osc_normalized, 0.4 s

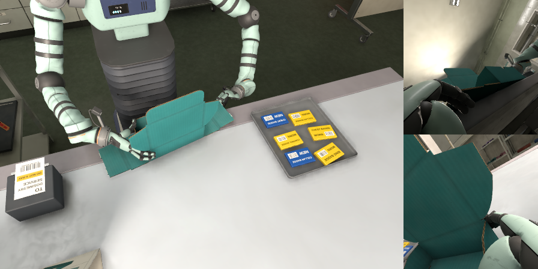R 542 -62 837, -22 96 -20, 97 19 -13, 81, tips 11 -31 89, 18 110 90, 4 111 91. L 422 241 732, 50 -76 -42, -23 35 -91, 58, tips 12 -4 104, 18 -74 106, 3 -75 105. Base. Camera 1071 -91 1541, -55 23 -81, 34 94 3

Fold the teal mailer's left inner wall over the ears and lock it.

[0.002, -0.001, -0.003, 0.000, 0.000, 0.000, -0.99, 0.013, -0.004, -0.001, 0.000, 0.000, 0.000, 0.000, 0.000, 0.000, 0.090, -0.061, 0.292, -0.089, -0.063, -0.010, -0.46, 0.000, 0.000, 0.000, 0.000, 0.000, 0.000, 0.000, 0.000, 0.000, 0.000, 0.000, 0.000]
